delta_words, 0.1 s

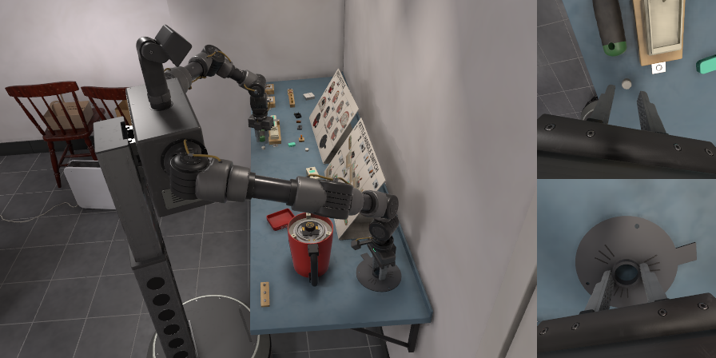R 283 1201 1029, 0 100 -1, -25 1 97, 41. L -115 1167 1839, 0 100 0, 92 0 -38, 35. Base. Camera 1219, -5 61 79, 100 7 0

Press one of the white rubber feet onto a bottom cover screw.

R right 0 close 9 L right 1 down 19 away 1 tipaway 0 B500500500
